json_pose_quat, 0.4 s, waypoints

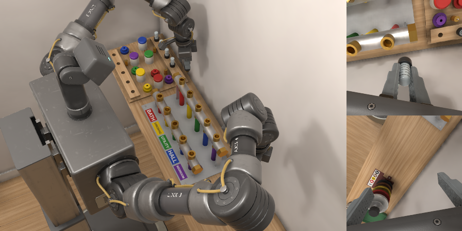R 405 -334 387, 0 0 -100, 76 65 0, 110. L 545 233 215, 11 -6 -99, 50 87 1, 17. Base. Camera -54 -722 1422, 28 51 -81, 87 -50 -1
{"right": {"position": [0.405, -0.334, 0.387], "rotation": [0.001, -0.420, -0.907, 0.002], "gripper": 0.110}, "left": {"position": [0.545, 0.233, 0.215], "rotation": [0.062, 0.256, 0.965, -0.014], "gripper": 0.017}, "base": [0.000, 0.000, 0.000]}

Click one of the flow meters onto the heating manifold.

{"right": {"position": [0.405, -0.335, 0.387]}, "left": {"position": [0.516, 0.095, 0.234], "rotation": [0.057, 0.316, 0.947, -0.020], "gripper": 0.008}, "base": [0.000, 0.000, 0.001]}
